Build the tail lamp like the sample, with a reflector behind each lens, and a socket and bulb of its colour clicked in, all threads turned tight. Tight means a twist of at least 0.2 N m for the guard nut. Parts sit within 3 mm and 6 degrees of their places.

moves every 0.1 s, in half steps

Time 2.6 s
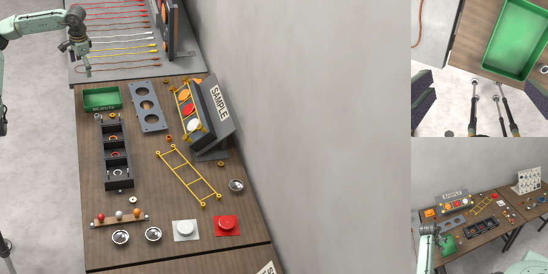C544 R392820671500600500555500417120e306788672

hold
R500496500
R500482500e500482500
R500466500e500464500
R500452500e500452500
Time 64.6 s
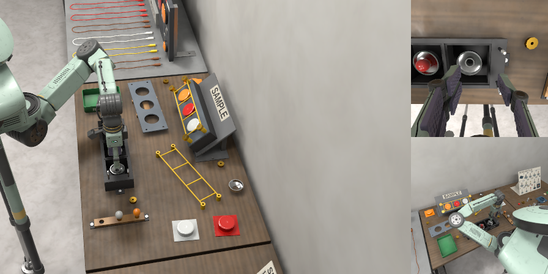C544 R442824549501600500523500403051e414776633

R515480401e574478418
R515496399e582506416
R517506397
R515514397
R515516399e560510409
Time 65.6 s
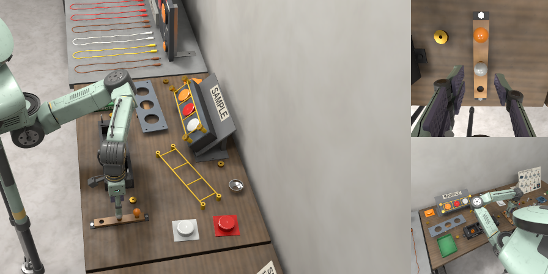C544 R449832504500600501523501403045e443779593

R502520500
R500504500
hold
hold
R500522502
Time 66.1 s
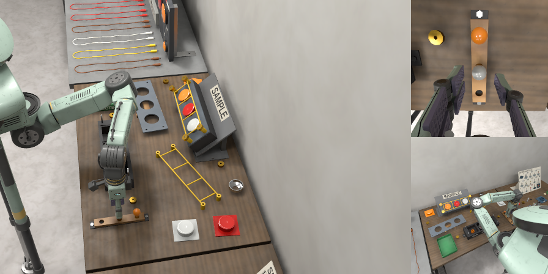C544 R449835503500600500523500403045e444781593

R500540500
R500538500
R500520500
R500508500
R500504500
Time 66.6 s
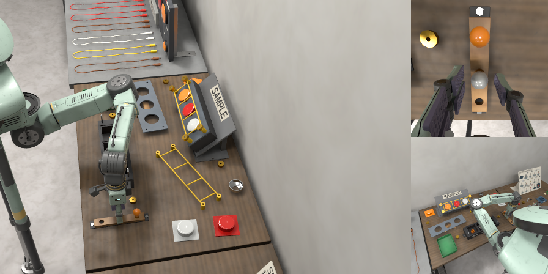C544 R449842504500600500523500403045e445784594

hold
hold
R500498500500500500470
hold
R500500500
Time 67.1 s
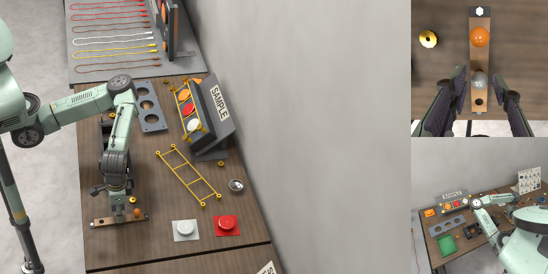C544 R449842503500600500523500403035e445784594

hold
hold
hold
hold
hold
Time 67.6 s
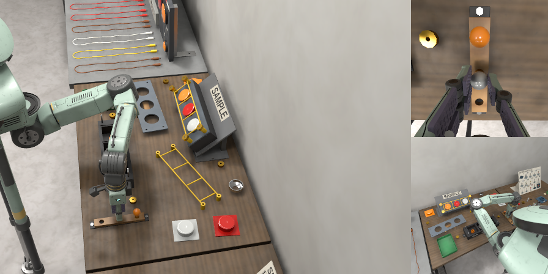C544 R449842504500600500523500403023e445784594

R500496500
R500472500e494480500
R500446504
R497426520
R494420540
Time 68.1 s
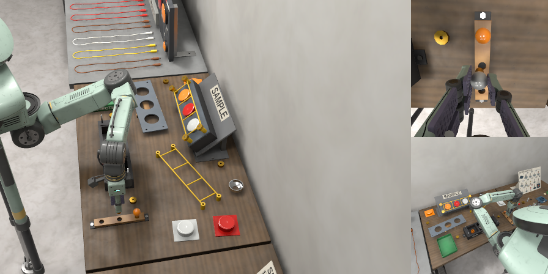C544 R449830506500600500523500403022e443780595

R491426564
R488444583e459480570
R486460595
R485470597
R485476599
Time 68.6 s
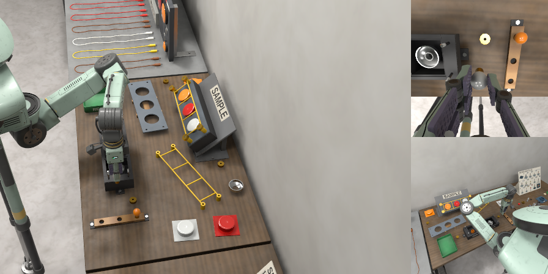C544 R445817529501600499523499403022e432776614

R485480603
R485490605e436518583
R485504601e418500582
R488532587e423508572
R489554567
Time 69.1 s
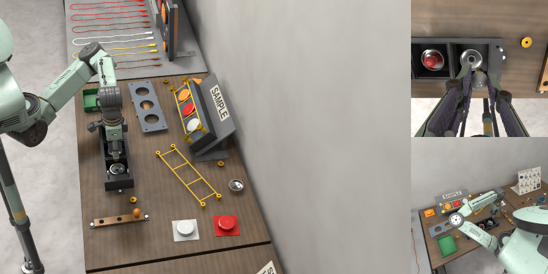C544 R442819553500600500523500403022e414780635

R494562536
R499554514
R500530502
R500510500
hold
hold
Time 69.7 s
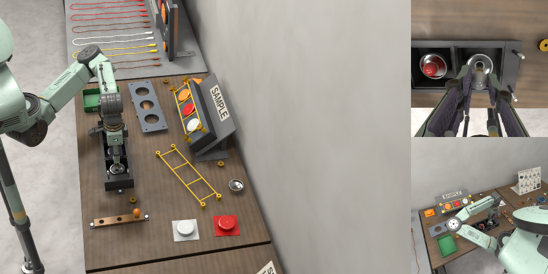C544 R441828556500600500523500403022e411786639

R500522500
R500542500
R500544500
R500532500
R498526500
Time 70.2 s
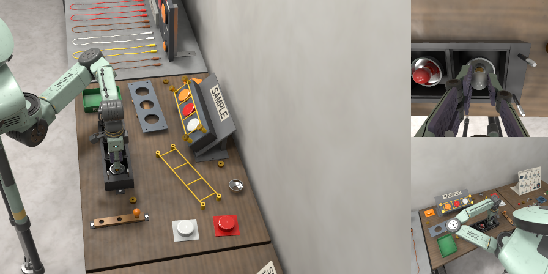C544 R441836556500600500523500403022e411790640

R500526500
R500524500
R500524500
R500528500
R500534500
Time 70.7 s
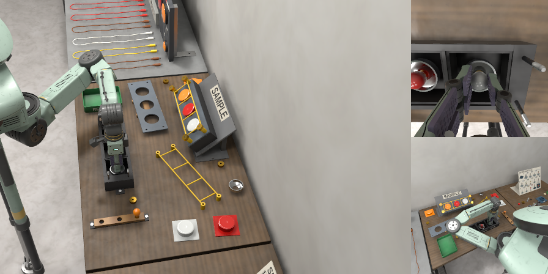C544 R441840556501600500523500403023e412793641

hold
hold
hold
R500516500
R500506500
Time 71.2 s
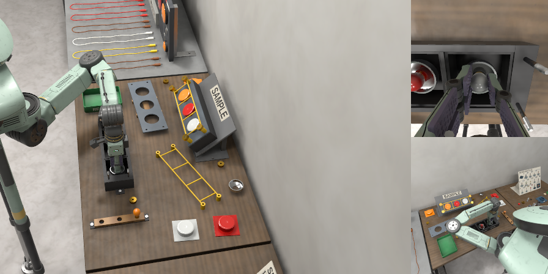C544 R441841556501600500523500403022e412793641

R500502500
R500498500
R500496500
Re498492500
hold
hold
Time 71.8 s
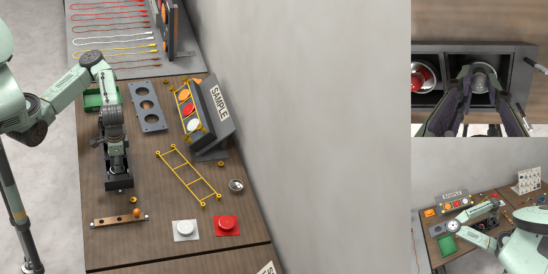C544 R441841556500600500523500403022e411792641

R500496500500500500513
hold
hold
hold
R500496500
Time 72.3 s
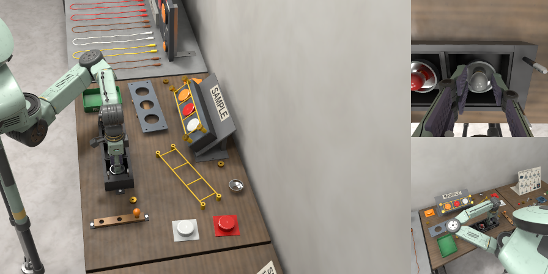C544 R441840556500600500523500403035e411792641

R500464500
R500430500
R500414500
R500416500
R500448500
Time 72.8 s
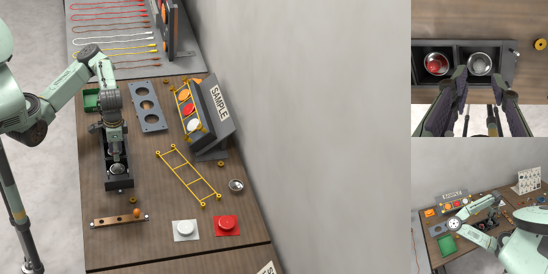C544 R441823556501600500523500403035e411785639

hold
hold
hold
B500499500
B500495500
B500487500
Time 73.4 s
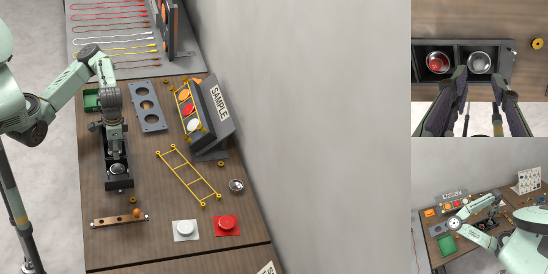C544 R441822556500600500523500403035e411784638

B499478500
B499471500
B499466500
B498463501
B498463501
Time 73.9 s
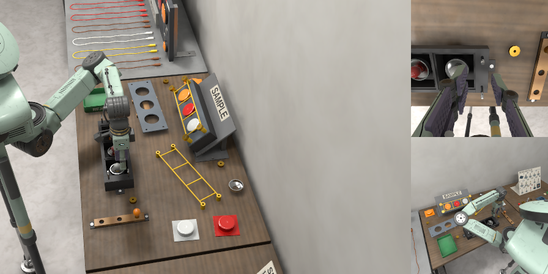C544 R450822543500600500523500403035e419784625

B498464500
B499468500
B499475500
B499484500
B499492500
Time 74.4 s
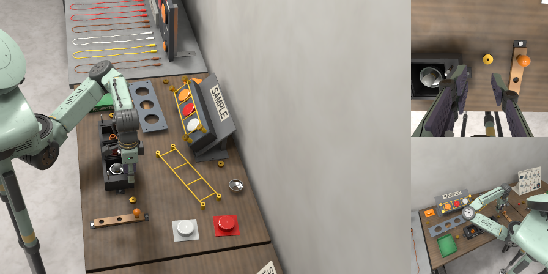C544 R457822530500600500523500403035e427784612

hold
hold
R526504505500500498500e490476498 B500500500
R556508509500500496500e492472494
R583510512502500494500e508488490
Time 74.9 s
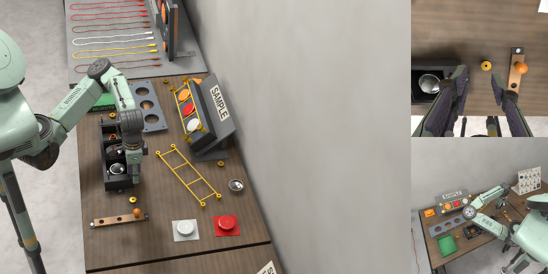C544 R463823531501600501523500403035e426780611

R597510516502500492538e521506487
R603512517502500492500e527510485
R605512517500500492500e531512481
R605514517502500492500e531512481
R607514519502500492500e535510474
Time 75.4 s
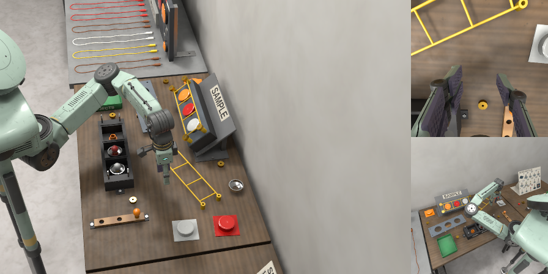C544 R489826535507600502523500403055e433782606

R605512517502500492500
R605512517502500492500
R605512517502500492500
R607514517502500492500e536510464
R607514517e538508458
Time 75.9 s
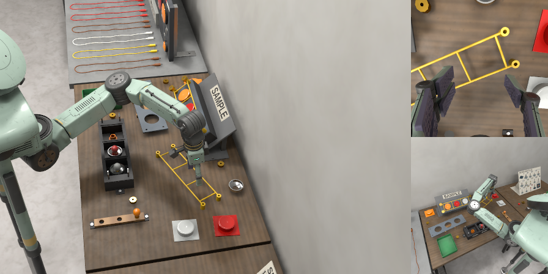C544 R516829540512599503523500403073e444786598

R603512517e542510452
R605514515500502496500e544512446
R603518515
R599526516
R587534514
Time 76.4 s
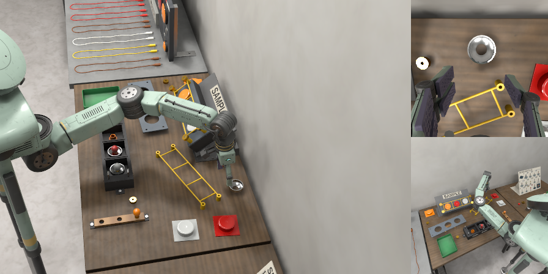C544 R543833545513599503522500403073e455789583

R556542507
R528544503
R508532500
hold
hold
